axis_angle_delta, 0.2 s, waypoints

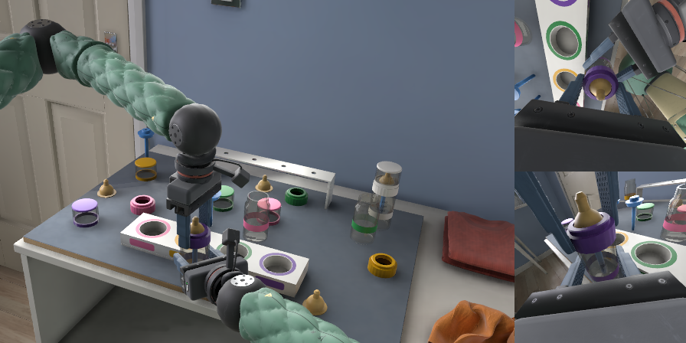R 573 -1 74, 27 94 -22, 96 -27 0, 54. L 572 -2 129, 0 0 -100, -95 -32 0, 57. Base. Camera 63 -633 675, 65 61 -45, 71 -70 6

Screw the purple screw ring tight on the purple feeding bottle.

right position: 0.0 0.0 0.0; rotation: -0.73 -0.55 0.40 0.1; gripper: 5.0
left position: 0.0 0.0 -0.1; rotation: 0.04 0.03 -1.00 0.7; gripper: 5.1
base: 0.0 0.0 0.0
